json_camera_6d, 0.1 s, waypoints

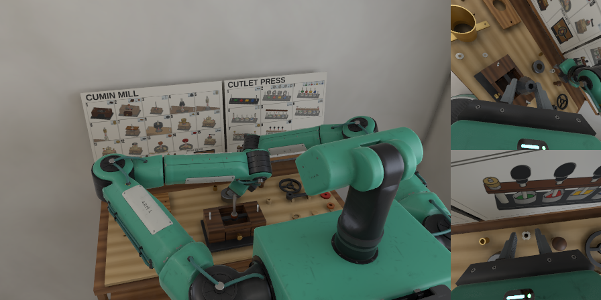R 74 100 1421, -12 53 84, 96 -15 23, 40. L 31 121 1119, -27 38 88, 55 -69 47, 39. Camera 932, 0 -84 -55
{"right": {"position": [0.074, 0.100, 1.421], "rotation": [-0.250, -0.832, 0.495, 0.961, -0.149, 0.234], "gripper": 0.040}, "left": {"position": [0.031, 0.121, 1.119], "rotation": [-0.789, -0.614, 0.024, 0.552, -0.690, 0.468], "gripper": 0.039}}

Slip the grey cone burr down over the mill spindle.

{"right": {"position": [0.074, 0.100, 1.421], "rotation": [-0.250, -0.832, 0.495, 0.961, -0.150, 0.234], "gripper": 0.040}, "left": {"position": [0.031, 0.128, 1.123], "rotation": [-0.788, -0.615, 0.024, 0.552, -0.690, 0.468], "gripper": 0.000}}
